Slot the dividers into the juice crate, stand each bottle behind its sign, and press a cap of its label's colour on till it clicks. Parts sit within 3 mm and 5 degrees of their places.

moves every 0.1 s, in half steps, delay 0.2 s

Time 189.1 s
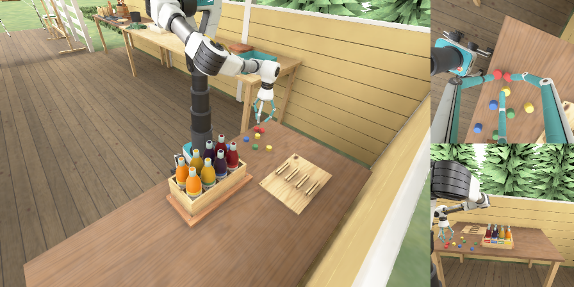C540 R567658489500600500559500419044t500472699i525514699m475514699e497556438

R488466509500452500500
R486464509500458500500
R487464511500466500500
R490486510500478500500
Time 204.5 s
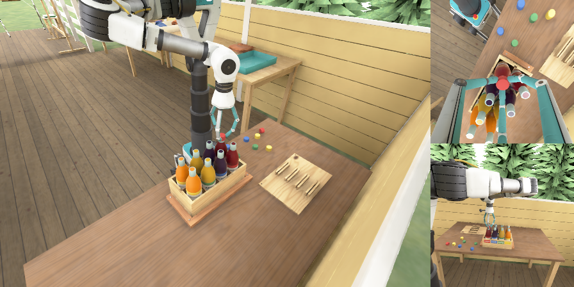C540 R508625411500600500567500426025t500483698i516510699m483510699e421524415

R505488506498500496500
R505488506498500496500
R504488505
Re496492499
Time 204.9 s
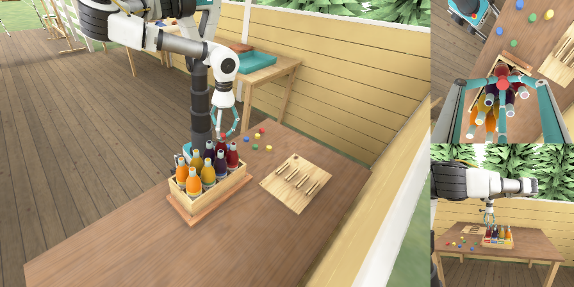C540 R509625411501600499567498426024t500483698i517510699m483510699e420524415

hold
hold
hold
hold
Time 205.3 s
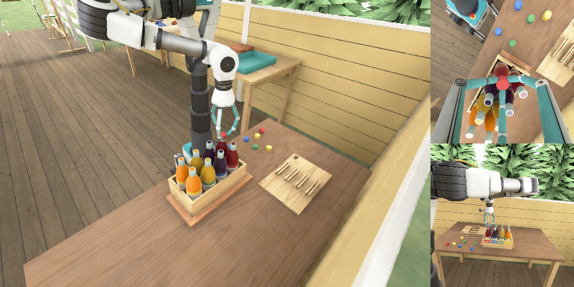C540 R509624411502600498567497426024t500483698i517510699m483510699e420523415

hold
hold
hold
R499496504
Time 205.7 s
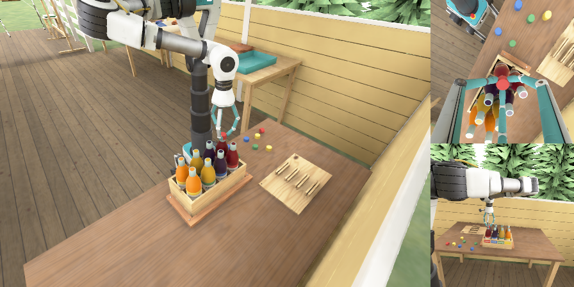C540 R509624411502600498567497426024t500483698i517510699m483510699e420523415

R499498504
R499504504
R500506503
R500506503
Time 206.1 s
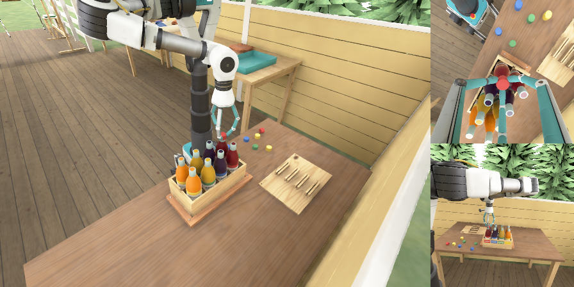C540 R509625411502600498567497426024t500483698i517510699m483510699e420523415

R500502503
Rt500521493i468482485
hold
hold
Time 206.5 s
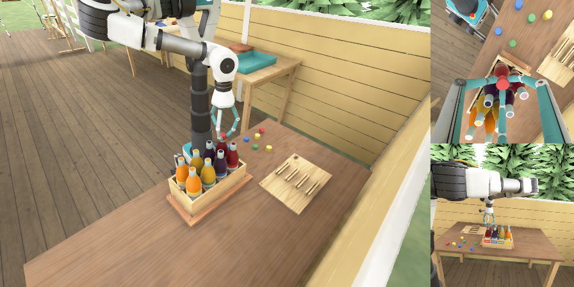C540 R509625411502600498567497426024t500483698i517510699m483510699e421524415

Rt500511497i483491494m516490494
Rt500500499i500500501m500500501
Rt500499500i501500500m499501500
Rt500499500i501501500m499501500
Rt500499500i501501499m499501499
Rt500498500i502501500m498501500
Rt500492500i506504500m494503500
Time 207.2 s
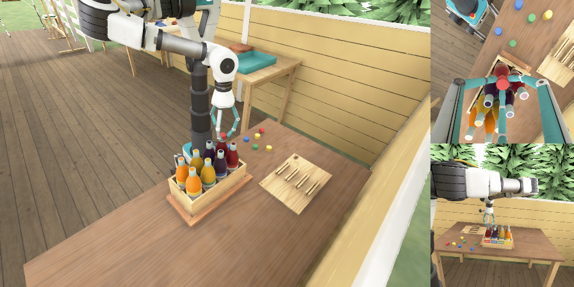C540 R509626411502600498567497426029t500480698i519511700m481511699e421524415

Rt500492501
Rt500495501i504502500
hold
R500486503
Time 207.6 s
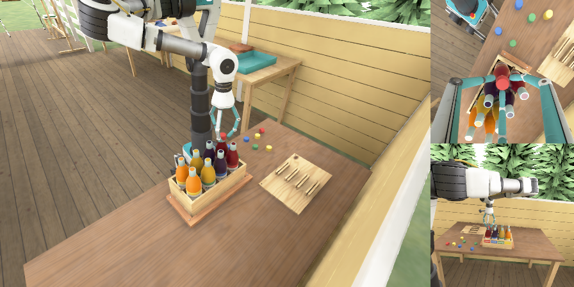C540 R509626411502600498567497426042t500473699i524514700m477514699e421524415

R500464503
R500442503
R499426504
R508436513
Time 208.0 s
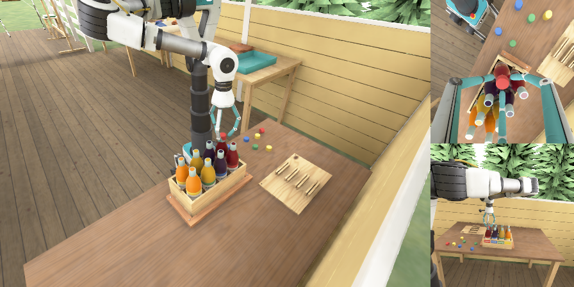C540 R509623411502600498567497426044t500472699i525514700m476514699e420522415

R519464524
R537498547e535494493
R558524570
R573538586
